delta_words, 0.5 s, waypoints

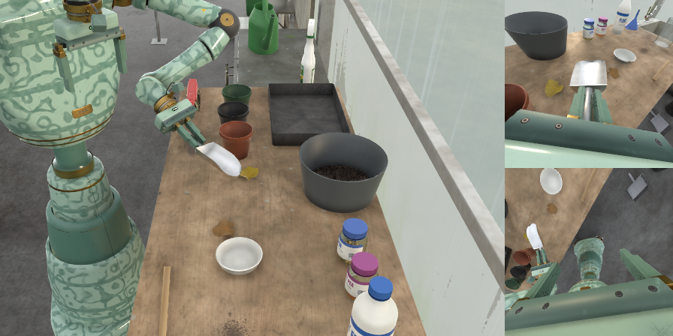R -310 429 914, 0 100 0, -69 0 -72, 110. L -147 737 1150, 66 49 -57, -69 10 -72, 16. Camera 872, 0 58 81, 100 -1 0

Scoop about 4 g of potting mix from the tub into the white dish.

R right 0 L right 91 up 79 away 5 tipaway 8 ccw 3 tipleft 2 close 7
